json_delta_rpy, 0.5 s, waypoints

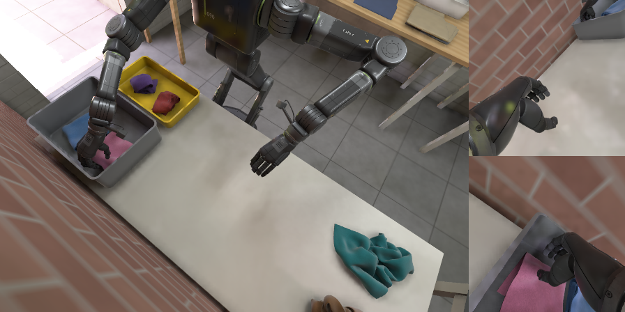R 695 -79 67, 10 0 -100, 100 0 10, 35, tips 15 22 125, 21 72 126, 4 72 125, -13 73 122, -28 75 110. L 365 422 172, 19 -6 -98, -94 29 -20, 50, tips 15 -15 124, 21 -79 125, 4 -80 126, -13 -79 121, -27 -82 109. Base. Camera 706 493 892, -38 -20 -90, -60 80 7

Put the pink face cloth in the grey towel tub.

{"right": {"position": {"x": -7.8, "y": -2.9, "z": 36.7}, "rotation": {"roll": -0.1, "pitch": 0.0, "yaw": 1.6}, "grip": 0.39, "thumb": {"thumb_x": 0.2, "thumb_y": -0.3, "thumb_z": 0.0}, "index": {"index_x": 0.0, "index_y": 0.5, "index_z": 0.0}, "middle": {"middle_x": 0.0, "middle_y": 1.0, "middle_z": 0.0}, "ring": {"ring_x": 0.0, "ring_y": 1.1, "ring_z": 0.0}, "little": {"little_x": 0.0, "little_y": 0.7, "little_z": 0.0}}, "left": {"position": {"x": 0.1, "y": 0.0, "z": 0.0}, "thumb": {"thumb_x": 0.1, "thumb_y": -0.1, "thumb_z": 0.0}, "index": {"index_x": -0.1, "index_y": 0.6, "index_z": 0.0}, "middle": {"middle_x": 0.0, "middle_y": -0.1, "middle_z": 0.0}, "ring": {"ring_x": 0.0, "ring_y": 0.6, "ring_z": 0.0}, "little": {"little_x": -0.1, "little_y": 0.7, "little_z": 0.0}}, "base": {"forward": 0.0, "left": 0.2, "turn_left": 0.0}}
